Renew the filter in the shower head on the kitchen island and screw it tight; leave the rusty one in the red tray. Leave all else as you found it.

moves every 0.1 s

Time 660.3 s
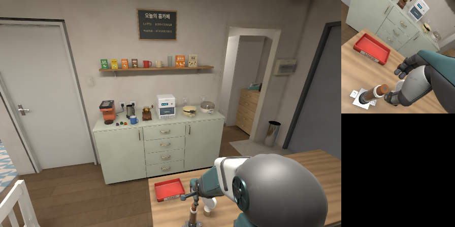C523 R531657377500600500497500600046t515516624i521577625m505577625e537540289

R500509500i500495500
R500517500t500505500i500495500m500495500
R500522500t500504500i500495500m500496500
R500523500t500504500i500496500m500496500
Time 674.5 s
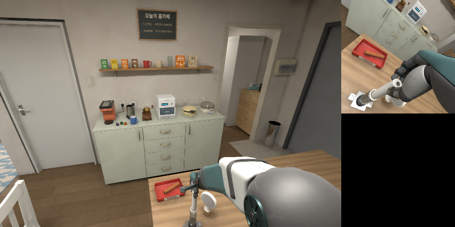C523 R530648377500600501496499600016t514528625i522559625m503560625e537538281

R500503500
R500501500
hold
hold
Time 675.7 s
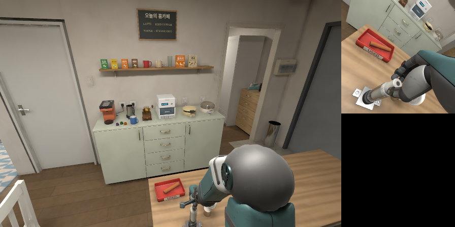C523 R530668378500600501497499600016t515528624i522559625m504560626e537543299

R500509499t502513496i499492497
R500506500
hold
hold
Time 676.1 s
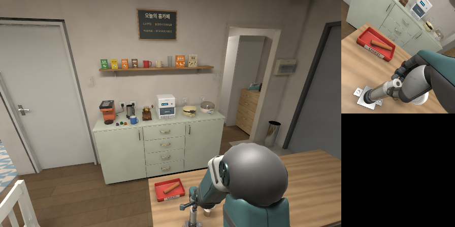C523 R530671378500600501497499600016t515528624i521559625m504560626e537544302

hold
Rt501511498i499494498m500496498
Rt500504499i500498499m500498499
R500499500t500499500i500501500m500501500
R500498500t500497500i500503500m500503500
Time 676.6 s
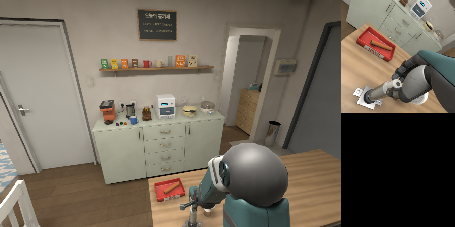C523 R530671378500600501497499600019t515526624i521560625m504561626e537544302

R500497500t500495500i500505500m500505500
R500496500t500484499i500520500m500521499
R500489500t500474499i500530500m500529499
R501481501499499499500t500467499i500536500m500534500
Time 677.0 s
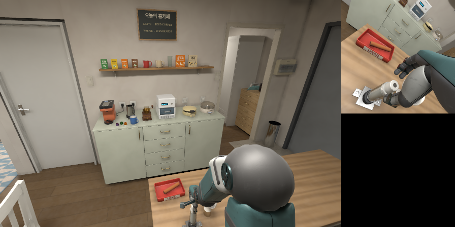C523 R530667378500600501496499600062t515507624i521583626m504584625e537543299

R501473503497497497500t500475499i500528499m500528500
R502471506495494495500
R505482513490487491500
R507496520485480487500
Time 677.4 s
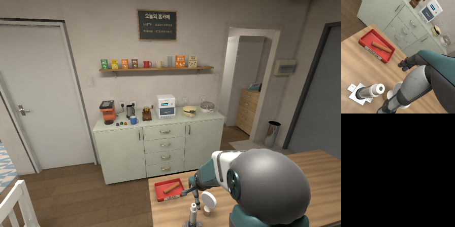C523 R532658382512599490482512598096t515488623i521605624m504606626e537541294

R508505524482476487500
R509507523482475488500
R510508521483474490500
R509508520483473492500
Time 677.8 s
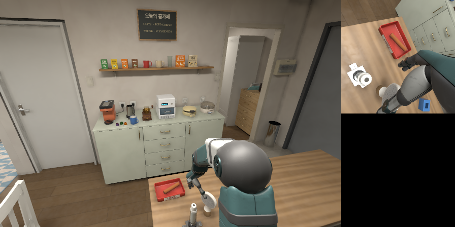C523 R537660389533591475456538581096t515488623i521605624m504606626e537548310

R509508520482474494500
R509508520483475496500
R508506516487479498500
R505504511491485499500
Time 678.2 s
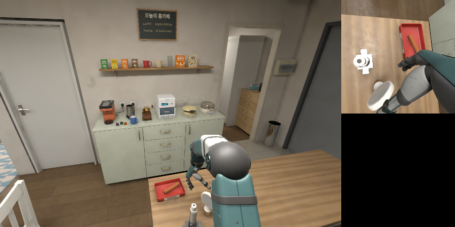C523 R541663398550581469433559546096t515488623i521605624m504606626e537559326

R503502505495492500500
hold
hold
hold
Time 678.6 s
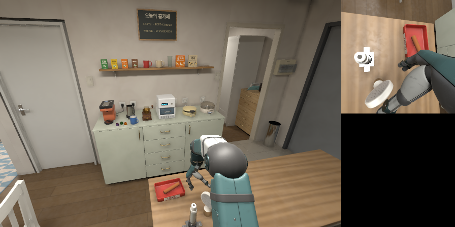C523 R542663399552580469432560541096t515488623i521605624m504606626e537561329

R504507497500501500500
R510516495500502500500
R515522493500503500500
R517525491500504500500
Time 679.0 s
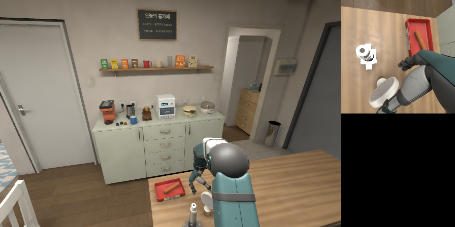C523 R546671396550580467433560543096t515488623i521605624m504606626e539563330

R515524490500504500500
R513521491500503500500
R512519492500503500500
R510516494
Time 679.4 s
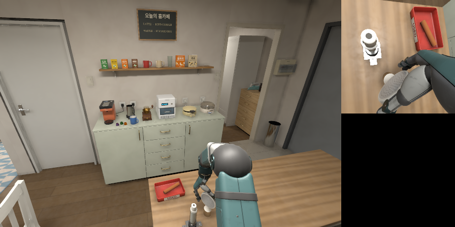C523 R552680392549580464435560547096t515488623i521605624m504606626e542565332

R506510497501501500500
hold
hold
hold
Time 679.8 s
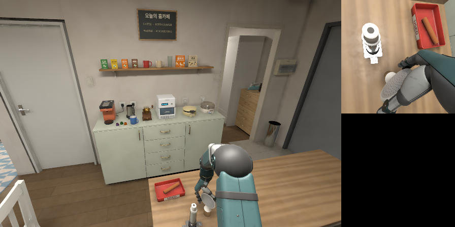C523 R553681392549580465436560548096t515488623i521605624m504606626e543565332

R500499500500501500500t500505501i500495501m500494500
R500499500500502500500t500511501i500488501m500488500
R500500500t500508501i500493501
Rt500506500i500496500m500496500
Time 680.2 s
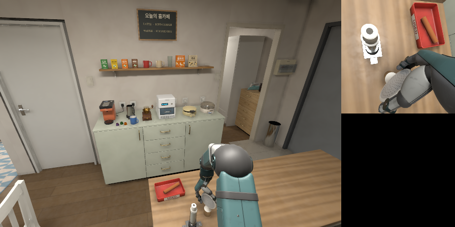C523 R553681392548580464436560549085t515496624i521596626m504597626e543565332

Rt500506501i500498500
Rt500518502i500489501m500496500
Rt501529501i499483501m501490500
R500498500t501530500i499483501m501488500
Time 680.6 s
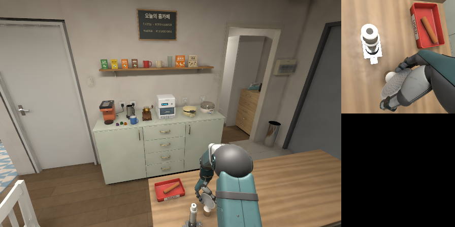C523 R553681392548580464436560549073t516503626i521583627m504599625e543565332

R500491500t501528498i499487499m501485499
R500481500500499500500t500526497i500491498m500477498
R498467498500497500500t499517498i500499499m501481500
R496458496500494500500t498510499i500507500m501483500
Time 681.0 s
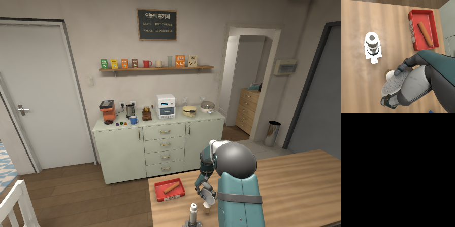C523 R552671391549580466435560546067t517507625i521575626m503602625e542561328

R492454493500490500500t497506499i500511500m502485500
R489454490499485500500t497504499i500511500m501486500
R485455486499480500500t498503500i500506500m501488501
R482457483500477500500t499503500i500503500
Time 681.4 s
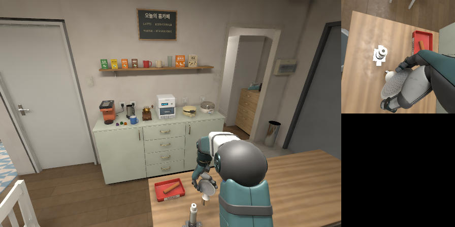C523 R547651387556580479425560529076t515502624i521586626m504599625e539552316

R481462482500475500500t499503501i500502500m501491501
R481468482499474500500t500504500i500502500
R481476483499474500500t500504500i500502500m500493500
R481482483499474500500
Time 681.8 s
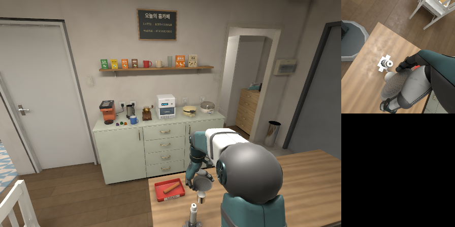C523 R539638380560580503420560497078t515500624i521589626m504598626e536545303

R482487483499475500500i500501500
R484493485500477500500t500504501i500501500
R488502489500482500500
R492509493499489500500m500494500
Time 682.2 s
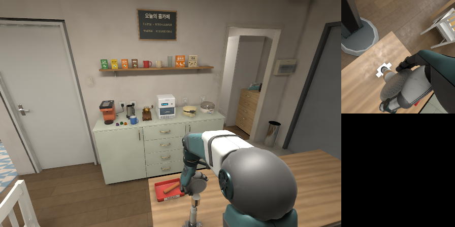C523 R533637375557580521425560473079t515499624i521589626m504597625e534542296

R497508497499495500500
hold
Rt500505500
Rt500506500i500499500
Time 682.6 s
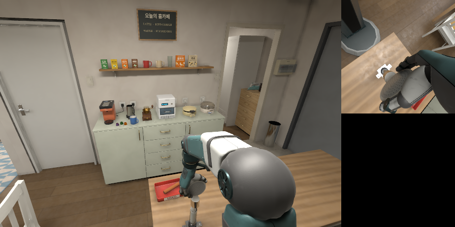C523 R532638375556580522426560471079t515499624i521589626m504597625e534542296

hold
hold
R498504502t500504501i500501500
R497509503
